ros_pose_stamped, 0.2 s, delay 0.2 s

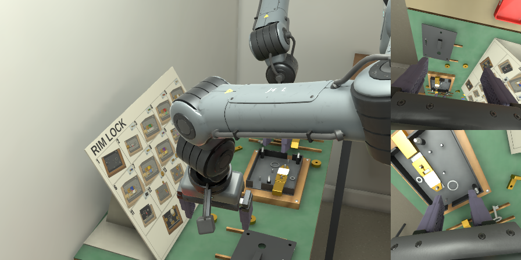R 292 -74 88, 1 -1 -100, 94 -35 1, 45. L 321 378 207, 1 -38 -93, 100 1 1, 94. Base. Camera 124 1078 826, 27 -81 -52, -95 -31 -2
right_pose: {position: {x: 0.2925, y: -0.0742, z: 0.0875}, orientation: {x: 0.821, y: 0.571, z: -0.001, w: 0.006}}
right_gripper: {position: 0.0445}
left_pose: {position: {x: 0.3211, y: 0.3780, z: 0.2075}, orientation: {x: 0.693, y: 0.695, z: -0.132, w: 0.141}}
left_gripper: {position: 0.0940}
base: {forward: 0.0000, left: 0.0000, turn_left: 0.000}

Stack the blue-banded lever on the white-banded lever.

right_pose: {position: {x: 0.3660, y: -0.1503, z: 0.0885}, orientation: {x: 0.987, y: 0.162, z: 0.002, w: 0.004}}
right_gripper: {position: 0.0449}
left_pose: {position: {x: 0.3210, y: 0.3779, z: 0.2074}, orientation: {x: 0.693, y: 0.695, z: -0.132, w: 0.141}}
base: {forward: -0.0001, left: 0.0001, turn_left: 0.000}
